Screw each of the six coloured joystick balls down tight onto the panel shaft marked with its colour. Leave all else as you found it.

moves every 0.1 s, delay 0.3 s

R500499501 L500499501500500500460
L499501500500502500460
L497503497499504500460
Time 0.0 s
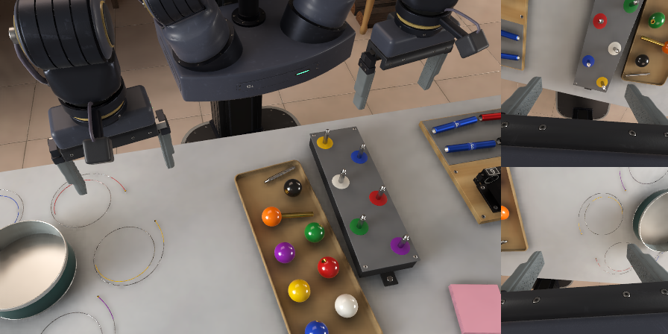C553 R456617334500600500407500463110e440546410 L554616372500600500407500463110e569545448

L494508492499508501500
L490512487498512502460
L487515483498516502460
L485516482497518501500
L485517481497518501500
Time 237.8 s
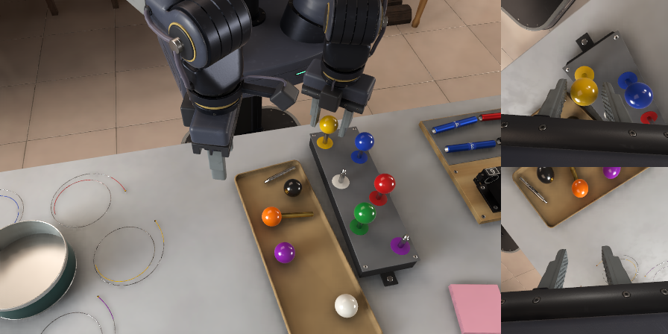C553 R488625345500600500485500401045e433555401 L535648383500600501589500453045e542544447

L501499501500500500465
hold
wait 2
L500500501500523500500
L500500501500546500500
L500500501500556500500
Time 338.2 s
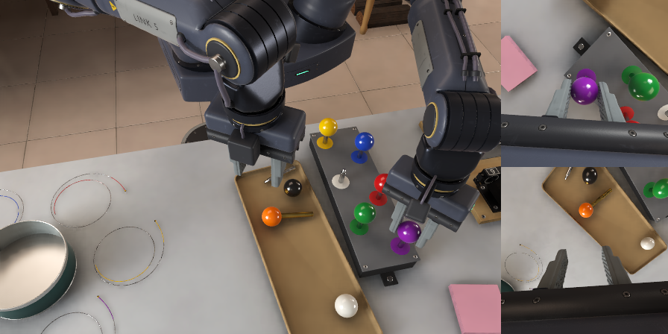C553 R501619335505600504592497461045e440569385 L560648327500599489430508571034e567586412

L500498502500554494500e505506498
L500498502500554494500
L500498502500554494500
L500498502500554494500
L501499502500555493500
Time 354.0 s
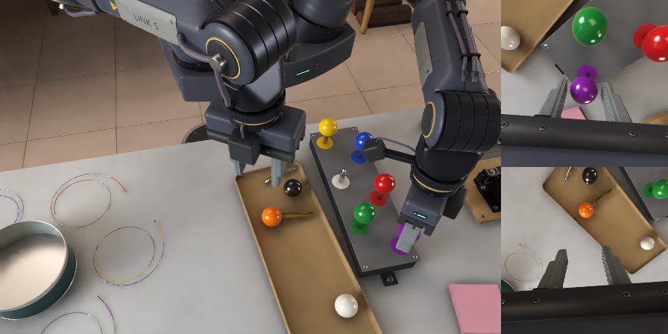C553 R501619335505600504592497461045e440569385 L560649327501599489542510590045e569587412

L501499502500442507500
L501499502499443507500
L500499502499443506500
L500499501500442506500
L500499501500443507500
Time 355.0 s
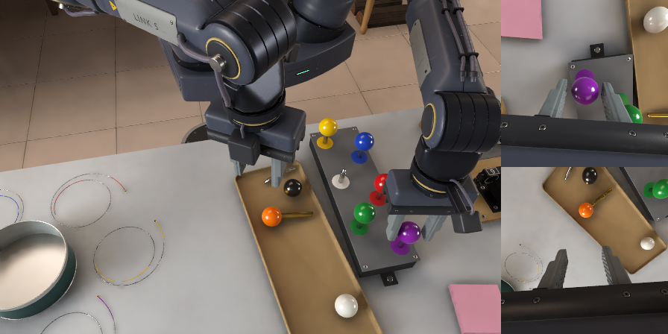C553 R501619335505600504592497461045e440569385 L560649327501599489400500491045e566585412

L500499501499442507500
L500499501499443507500
L500500502499444506500
L500500502500443506500
L501499502500442507500
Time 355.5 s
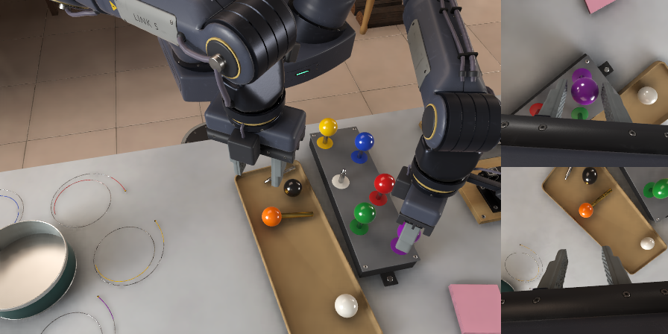C553 R501619335505600504592497461045e440569385 L560649327500599489456490411045e564584412

L500499501499442507500
L500499501499446506460
L500499502499464504460e501501498
L501499502500484502460
hold
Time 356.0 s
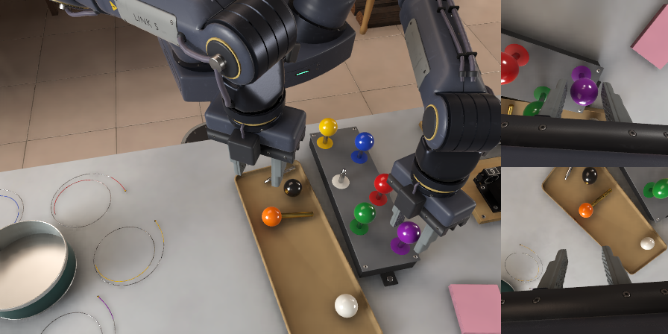C553 R501619335505600504592497461045e440569385 L560649327500599489555491417045e562584412

L500499501500499500466
hold
hold
hold
hold
L500499501500523498500
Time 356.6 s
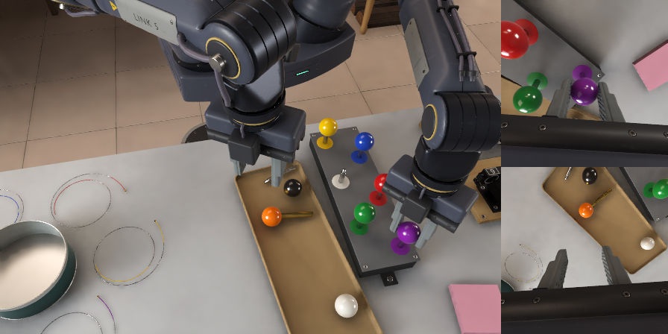C553 R501619335505600504592497461045e440569385 L560649327500599489573492432033e562584412

L500499501500546495500
L500499501500557493500
L500499501499558493500
L500499501499557494500
L500499502499558494500
L500499502500557493500
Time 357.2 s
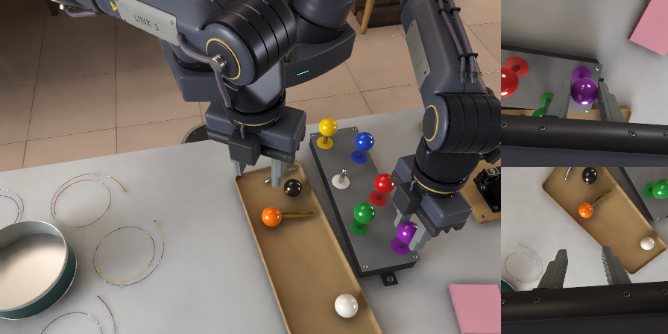C553 R501619335505600504592497461045e440569385 L560649327500599490519490402034e563584412

L500499502500558493500
L500499502501558493500
L500499503501558493500
L500499503501558493500
L500500503501558492500
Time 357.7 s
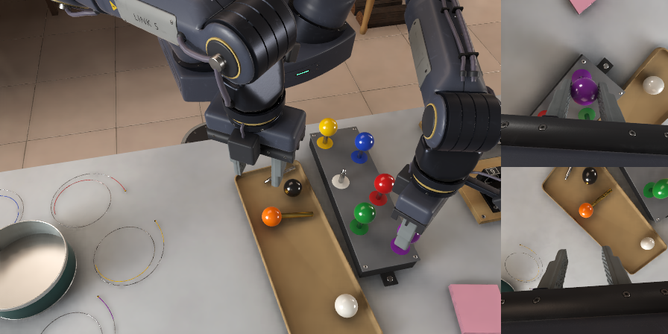C553 R501619335505600504592497461045e440569385 L560649327500599488425492434034e565584412

L501500503501558492500
L501500503501556492500
L501500503500557492500
L501500502500558492500
L501500502500557492500
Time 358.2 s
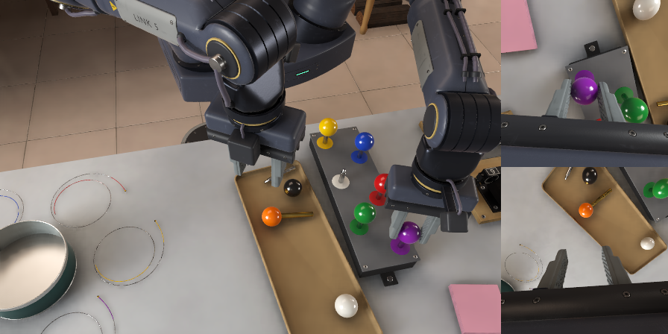C553 R501619335505600504592497461045e440569385 L560649327499599489405502530034e567585412

L501499502499557492500e505503499
L501499502499558493500
L501499502500557493500
L501499502500557493500
L501499502500558493500
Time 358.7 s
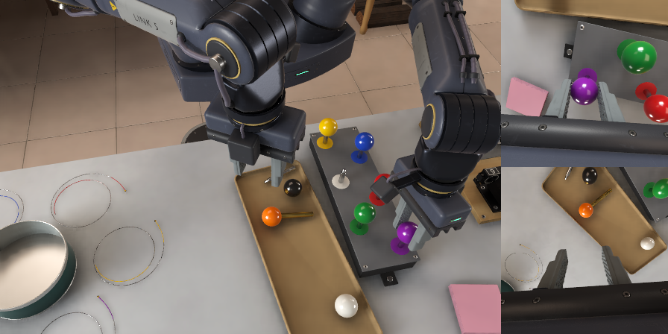C553 R501619335505600504592497461045e440569385 L560649327500599489478511597034e568587412

L501499502500558493500
L501499502500557493500
L501499502501557493500
L501499502501553493511
L501500502500535495500
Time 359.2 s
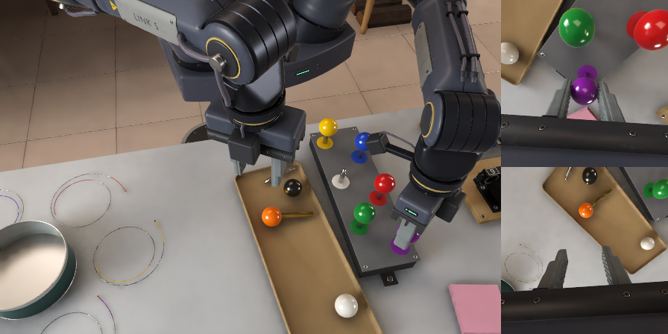C553 R501619335505600504592497461045e440569385 L560649327500599488573508568034e570587412

hold
L501500502500502499500
L500499501
hold
L500499501500496500500
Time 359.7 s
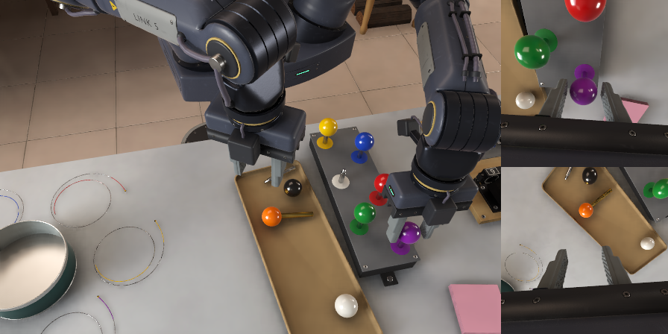C553 R501619335505600504592497461045e440569385 L561649327500599488599502513045e571588412

L500499502500478502500
L500499502500459505500
L500499501500448506500
L501499501499446506500e499502499
L500499502499445506500
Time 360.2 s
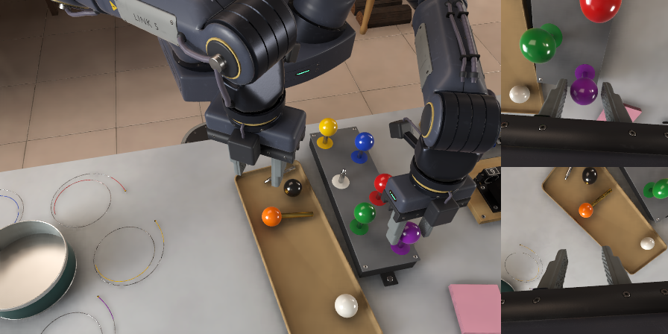C553 R501619335505600504592497461045e440569385 L560649327501599489594503534045e571588412

L501499502499446506500
L500499501500445507500
L500500501500446507500
L500500502500446506500
L500499502500445506500
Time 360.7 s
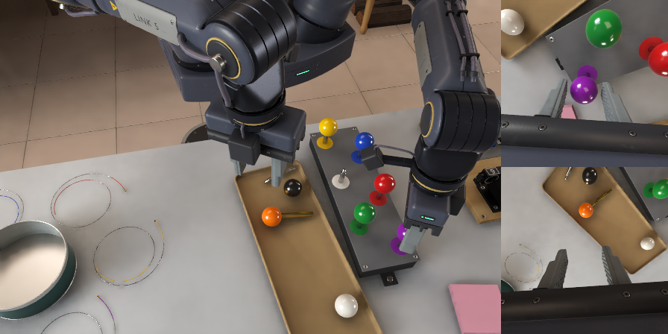C553 R501619335505600504592497461045e440569385 L561649327501599488524511596045e570587412

L500498502499445506500
L501499502499446506500
L501499502500446506500
L500500501500447506500
L499500501500446506500
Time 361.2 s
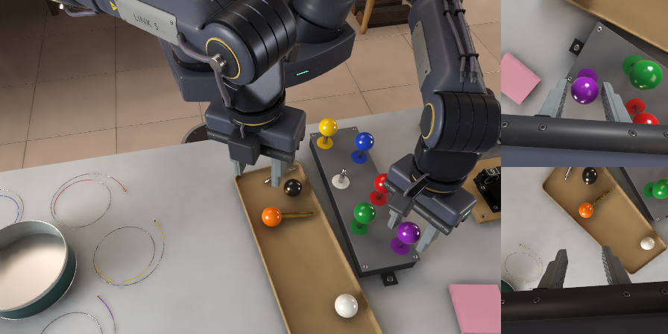C553 R501619335505600504592497461045e440569385 L560649327501599489432509573045e568586412

L500499502499445506500
L501499502499444507500
L501499502499445507500
L500500501500446506500e499504499
L500499501500446506500
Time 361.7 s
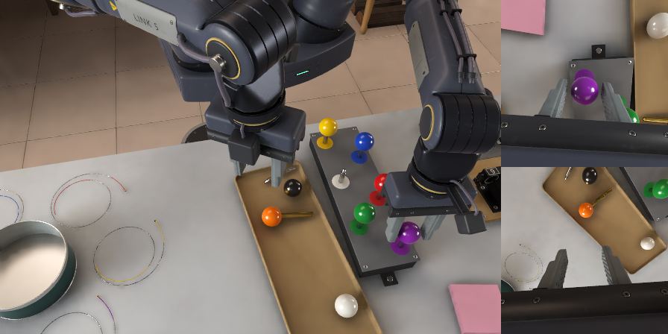C553 R501619335505600504592497461045e440569385 L560649327501599489401499484045e565585412

L500499502499445506500
L500499502499444506500
L500499502499445507500
L501500501499446507500
L501499501500446506500
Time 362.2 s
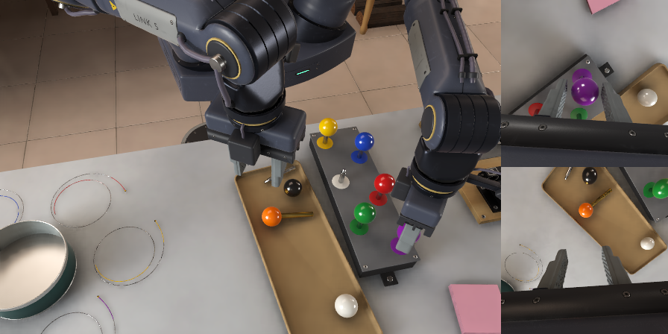C553 R501619335505600504592497461045e440569385 L560649327501599489459490409045e565585412

L500499501500449506460
L500499502500466504460
L500499502499484502460
hold
L500499501500499500490
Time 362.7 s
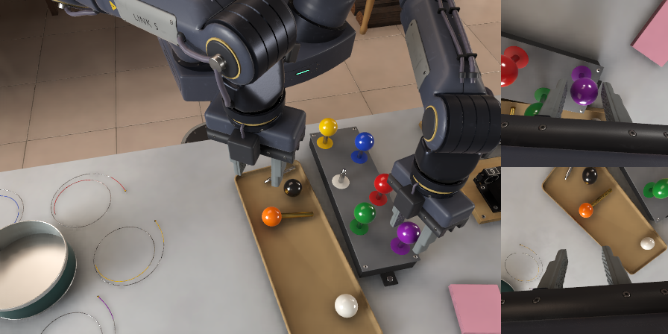C553 R501619335505600504592497461045e440569385 L560649327500599489549491413045e562584412

L500499501500500500490
L500499501500500500490
hold
hold
hold
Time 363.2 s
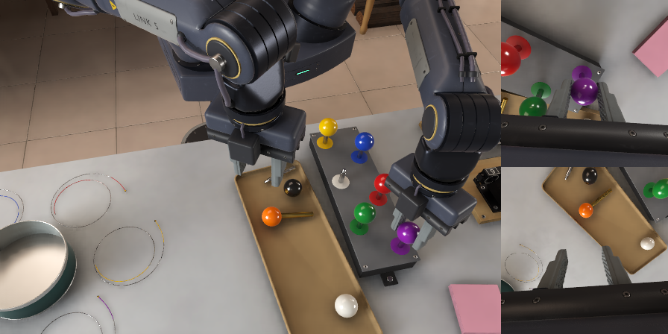C553 R501619335505600504592497461045e440569385 L560649327500599489556491417034e562583412

hold
L500499501500523497500
L500499501500546495500
L500499502500557494500
L500499502499558494500
L500499502499559493500
L500499502500557493500
L500499502501557493500
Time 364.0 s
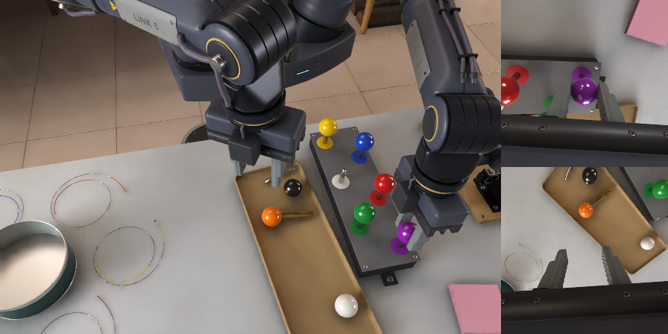C553 R501619335505600504592497461045e440569385 L560649327500599490507490401034e563584412

L500499502501558493500
L500500502501557493500
L500500502501559493500
L501500503501558492500e504508498
L501500503500558492500
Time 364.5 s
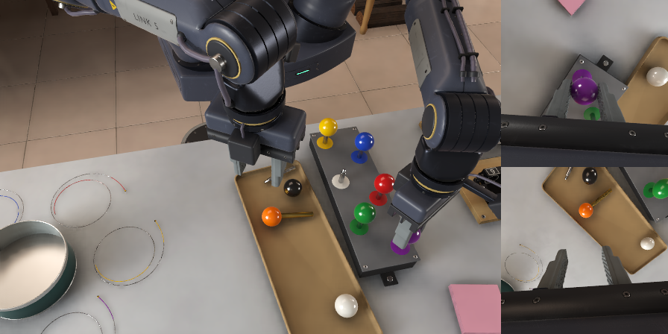C553 R501619335505600504592497461045e440569385 L560649327500599488418494444034e565584412

L501500503500558492500
L501500502500558492500
L501500502500559492500
L501499502500558492500
L501499502500557492500
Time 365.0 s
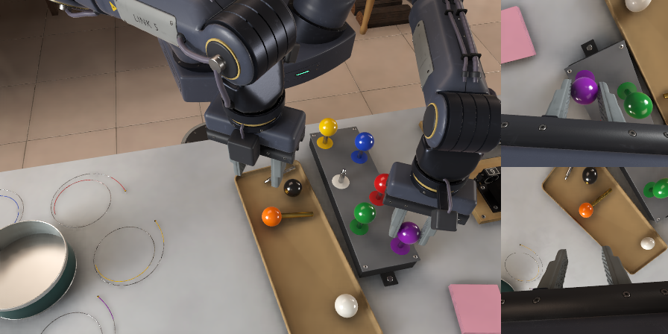C553 R501619335505600504592497461045e440569385 L560649327499599489410504542034e568586412

L501499502499558492500
L501499502499559493500
L501499502500557494500
L501499502500557493500
L501499502500558493500
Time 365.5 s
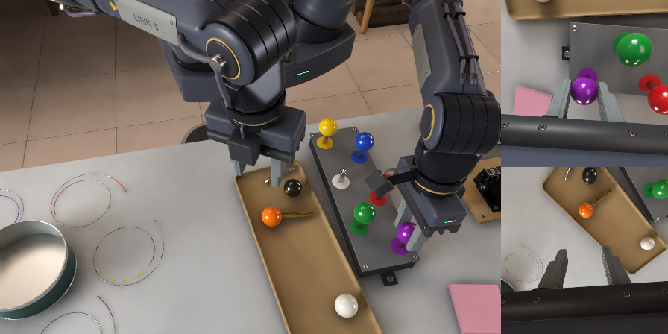C553 R501619335505600504592497461045e440569385 L560649327501599489482510598034e568587412

L500499502500560493500
L500499502501555494500
L501499502500537496500
L501499502500515498500
hold
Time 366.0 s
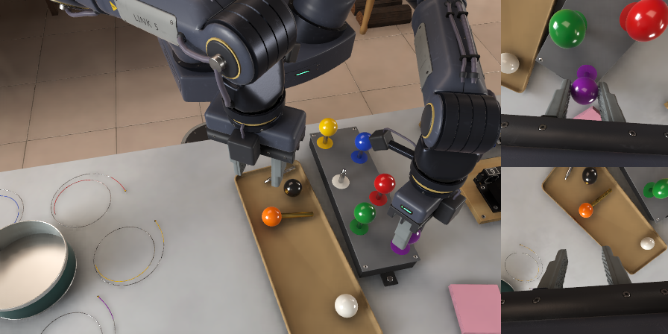C553 R501619335505600504592497461045e440569385 L560649327500599488581506558035e570588412

hold
L501499502500500500511
hold
hold
hold
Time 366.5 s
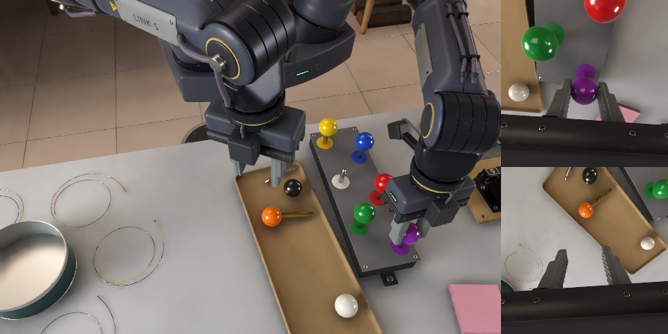C553 R501619335505600504592497461045e440569385 L560649327500599488596503529034e571588412

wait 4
L499500501
hold
L500500501
hold
hold
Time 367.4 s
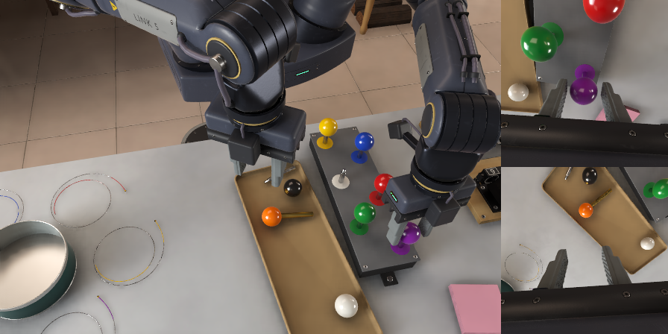C553 R501619335505600504592497461045e440569385 L560649327500599489596503529045e570588412

L500499501500481502500
L500499501500461504500
L500499502499451506500
L500500502499452506500e502501499
L500499502500452506500
L500500502500451505500
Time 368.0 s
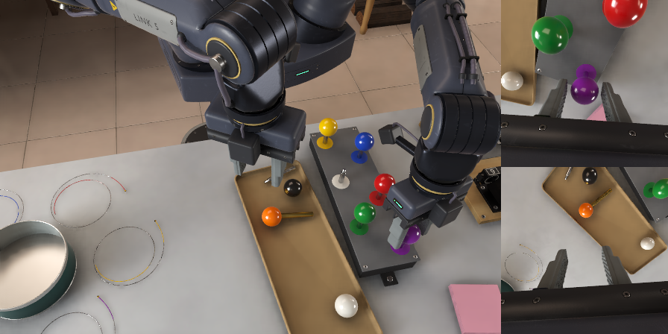C553 R501619335505600504592497461045e440569385 L560649327501599489584505554045e569588411

L500499501500451505500
L500499501499450506500
L500499502499452506500
L501499502500451506500
L501499502500451505500
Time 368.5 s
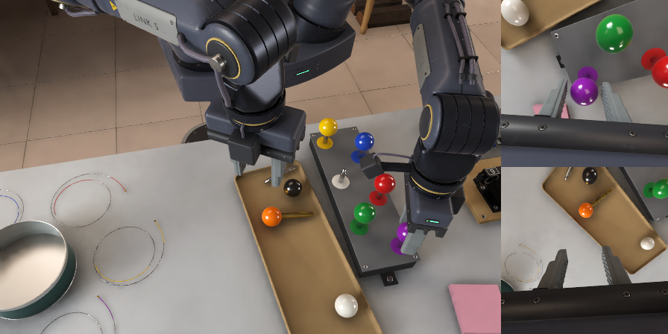C553 R501619335505600504592497461045e440569385 L560650327501599489511511599045e569588411

L500499501500453505460
L500499502500469504460
L500499502500486502460
hold
L500499501500499500462
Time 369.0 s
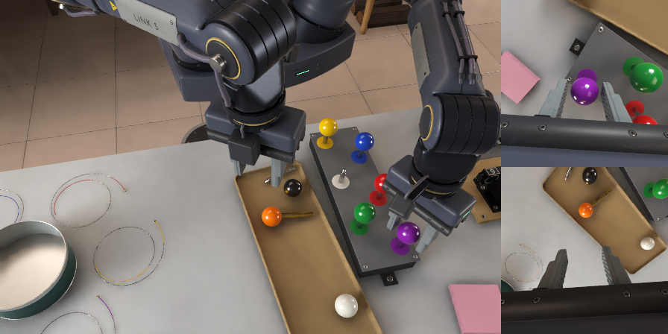C553 R501619335505600504592497461045e440569385 L560649327501599489431509572045e567586412

hold
hold
hold
hold
L500499501499519498500
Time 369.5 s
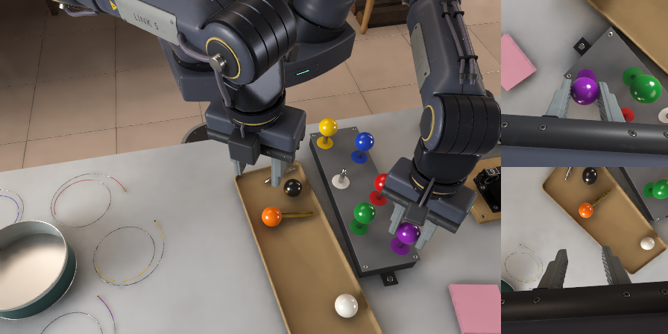C553 R501619335505600504592497461045e440569385 L560649327501599489423507563033e567587411

L500499501500539496500
L500499501500548495500
L501499502500549494500
L501499502500550494500
L501499502500550494500
L500499501500549495500
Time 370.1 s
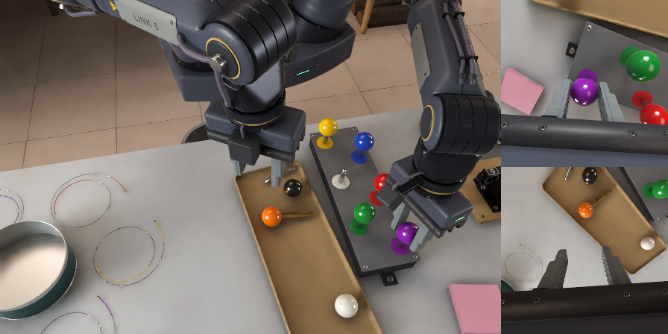C553 R501619335505600504592497461045e440569385 L560649327500599489463510592035e568587411

L500499501500549495500
L501499501500550494500
L500499501500550494500e504506499
L500499501500549494500
L500499502500547495500
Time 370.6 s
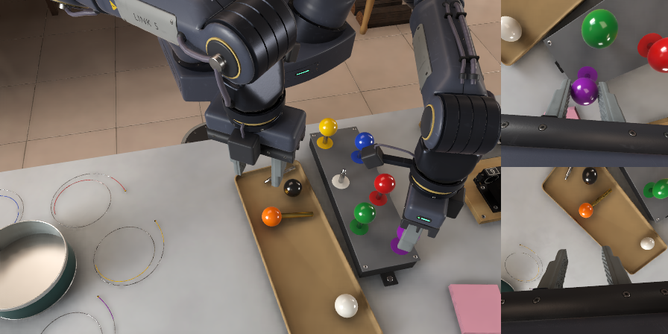C553 R501619335505600504592497461045e440569385 L560649327500599489540510591035e569588411

L500500501500531497500
L500500501499513499500
hold
hold
L500500502500501500511
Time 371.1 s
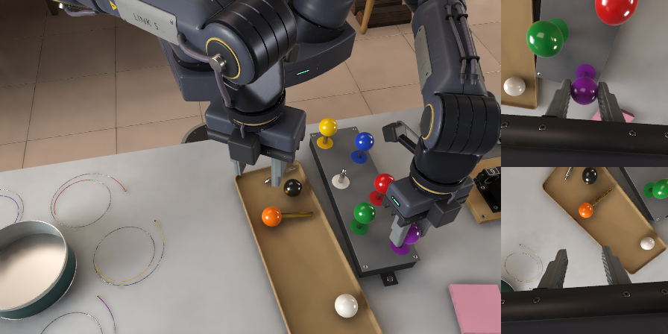C553 R501619335505600504592497461045e440569385 L560649327501599489592503538034e570589411

hold
hold
hold
hold
hold
hold
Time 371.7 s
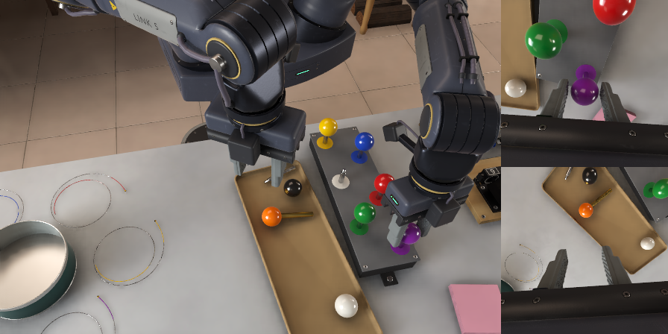C553 R501619335505600504592497461045e440569385 L560650327501599488593503536045e571588412

hold
L501498501
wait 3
R505503497499500500500 L500494502500498501500
R511509491 L500488503500495501500
R521517483498500499500 L501478504500490501500
R528522477496501498500 L503472507500486501500
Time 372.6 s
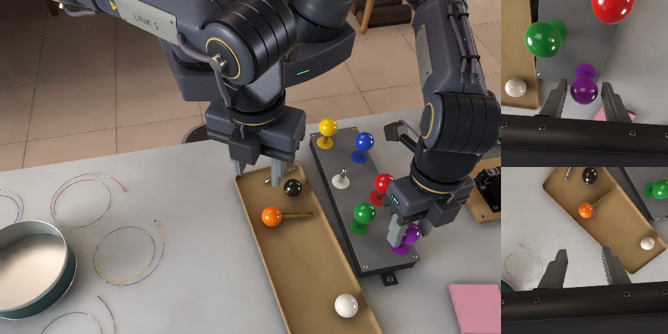C553 R501619335505600504592497461045e440569385 L560649327501599488593504536045e571588411

R533526472495501498500e530526481 L510472512500485502500
R535528470495501498500 L518478518500485502500
R536529470495501497500 L528488524500487502500
R535529469495501497500 L533493527500489501500
R533527470495500498500 L529497523500492501500
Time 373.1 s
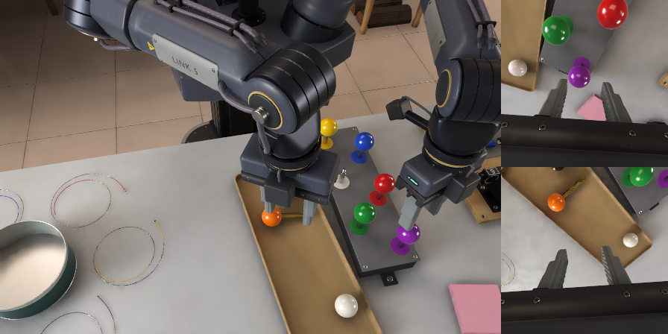C553 R514630324507600499592493461045e450577378 L563638330500599488584506554045e572583414

R532526472495500498500 L519499516500491501500
R524519479496501498500 L509500508500475503500
R515512486497501498500 L503499503500460505500
R507505493 L499498501500468504500
L499499501500487501500
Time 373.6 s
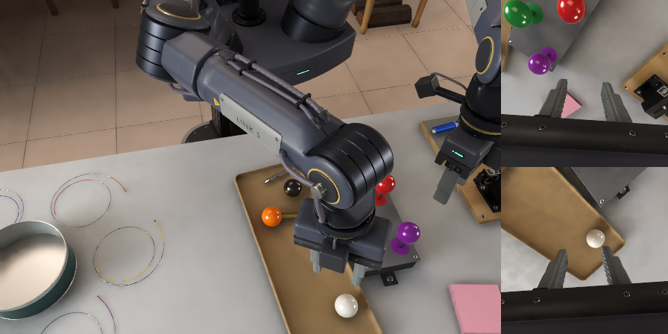C553 R531644308511599492591486461045e471591372 L576636340501599488571508570045e585573424

R500499501499500500500
L499499501500500500500
hold
R500500501 L500499501
R500505501500499500500
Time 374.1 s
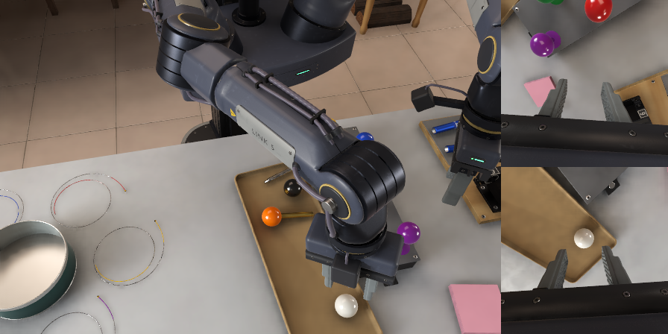C553 R534647305512599489591485460045e477595373 L576635340501599488541510591045e584571425

R501513500500498500500
R502522499500497500500
R503528498500497499500
R503527498
R502523499
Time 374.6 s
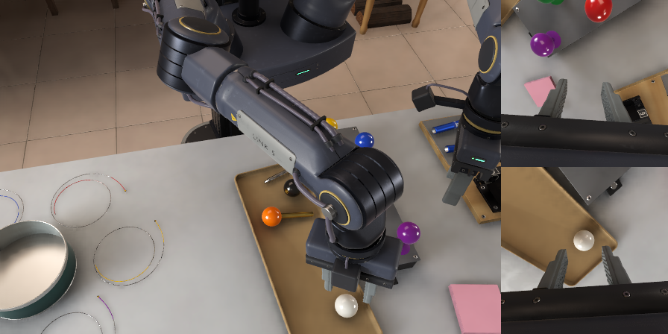C553 R534650305512599490591485462045e477596372 L576635340500599489541510591045e584571425

R501514500
R500508500
hold
hold
hold
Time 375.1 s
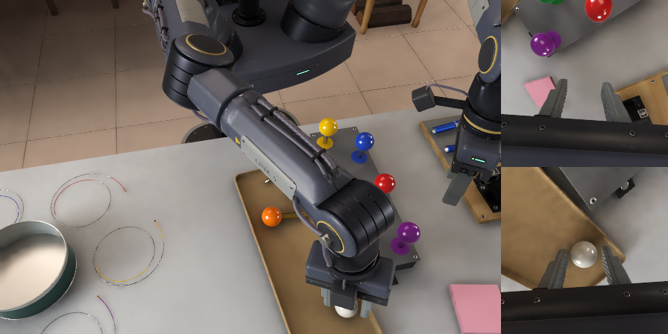C553 R535662304513599490592484464045e479602371 L576635340500599489541510591045e584571425

R500499502500500500460
R500499502500500500460
R500499502500500500460
R499499501500500500463
R499499501
hold
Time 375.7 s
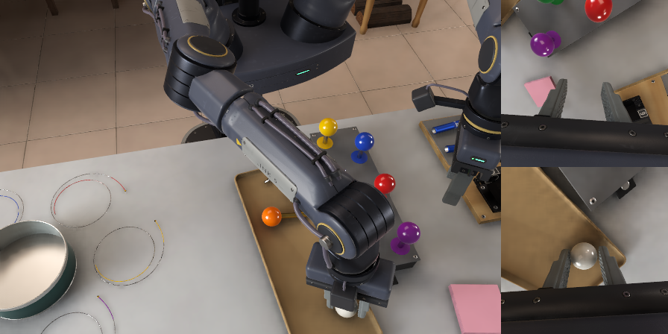C553 R536663303513599490592484464037e479603371 L576635340500599489541510591045e584571425

R500497502 L498499503499500501500
R499493502 L495499507498501503500
R498483503 L491499512496502507500
R497471505 L487498517493503512500
R497463510502500498500e494486502 L483497522490503516500
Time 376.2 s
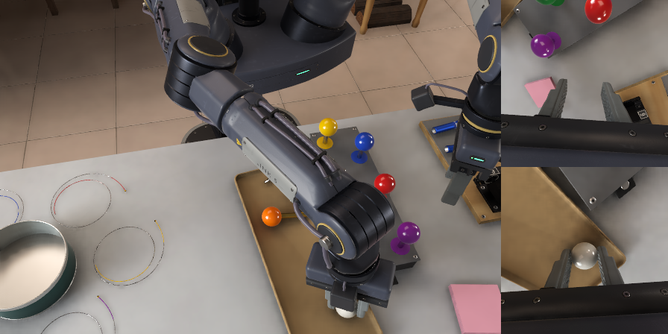C553 R535662303513599490592484464034e479603371 L576635340499599488541511591045e584571425

R498462519505499495500e485485500 L481496524489504517500
R498469528508498491500 L480496524490504517500
R498475538511497488500 L479496524490504517500
R498482543513497486500 L480496525489504517500e529502532
R499483546514497485500 L481496525489504517500e529506531
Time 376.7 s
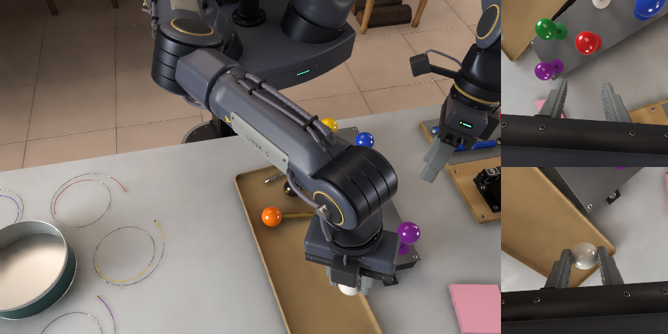C553 R535647309518598495591481464034e475596372 L568635350476594474541534585045e596565439

R499482546514497485500 L481496525489504517500e528510529
R498481546514497485500 L481496524489504517500e528515527
R498481545514497485500 L481495524489503517500e529520526
R499481545514497485500 L482495525489503516500
R499481545514497485500 L481495526489504517500
